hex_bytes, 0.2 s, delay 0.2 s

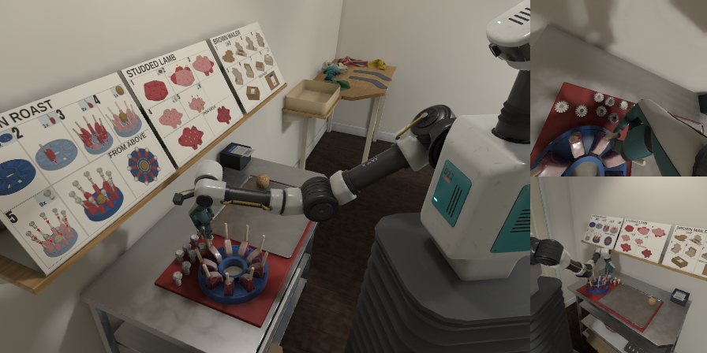R -161 755 824, 30 91 -27, -65 40 64, 0, tips 15 36 124, 16 56 125, 7 44 67, -10 42 60, -21 40 54. Base. Camera 884, 2 54 84, 100 -3 0

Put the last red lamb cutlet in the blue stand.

800800800800800800EE27FE7C08047F3843802800800800800800800800800800800800800
